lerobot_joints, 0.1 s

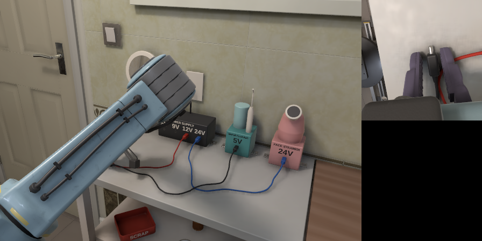R joints 23 62 56 99 -44 44 -71, 572 192 16, -6 45 -89, 99 14 0, 22. Torso joints 470. Base. Camera -16 -365 522, 81 41 -42, 45 -89 2
{"j1.pos": 22.9, "j2.pos": 61.6, "j3.pos": 55.6, "j4.pos": 99.2, "j5.pos": -44.5, "j6.pos": 43.6, "j7.pos": -71.1, "grip.pos": 30, "t1.pos": 470.0, "forward.pos": 0.0, "left.pos": 0.0, "turn_left.pos": 0.0}

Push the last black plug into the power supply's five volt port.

{"j1.pos": 23.8, "j2.pos": 61.6, "j3.pos": 55.7, "j4.pos": 99.4, "j5.pos": -44.5, "j6.pos": 43.8, "j7.pos": -71.8, "grip.pos": 30, "t1.pos": 469.9, "forward.pos": 0.0, "left.pos": 0.1, "turn_left.pos": 0.0}
